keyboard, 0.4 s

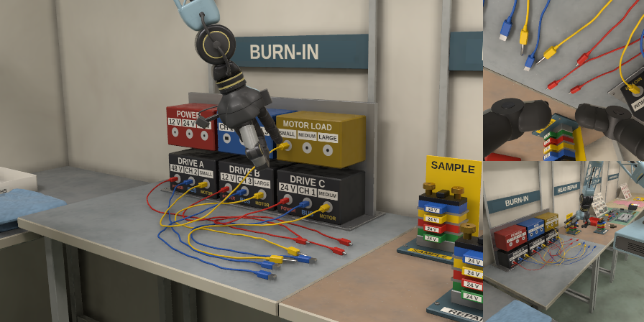R 44 278 1320, 36 93 6, 9 -10 99, 20, tips 0 -23 158, 30 122 159, 0 21 160, -30 125 157. Camera 1330, -1 20 98, 100 3 0

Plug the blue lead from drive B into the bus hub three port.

> a9 f55 s62 e16 l1
